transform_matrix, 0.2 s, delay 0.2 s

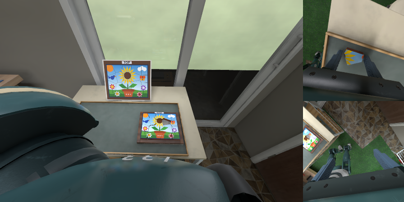R 362 -316 1281, 0 0 -100, 0 -100 0, 110. L 76 608 803, 0 0 -100, 81 59 0, 62. Base. Head 32 46. Camera 98 43 1369, 59 37 -72, 53 -85 0
right matrix: 1.000 0.000 0.000 0.362 0.000 -1.000 0.001 -0.316 0.000 -0.001 -1.000 1.281; gripper: 0.110
left matrix: -0.589 0.808 0.001 0.076 0.808 0.589 0.004 0.608 0.002 0.003 -1.000 0.803; gripper: 0.062
base: 0.000 0.000 0.000
head: 0.557 0.802

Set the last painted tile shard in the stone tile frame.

left gripper: 0.047
head: 0.556 0.801
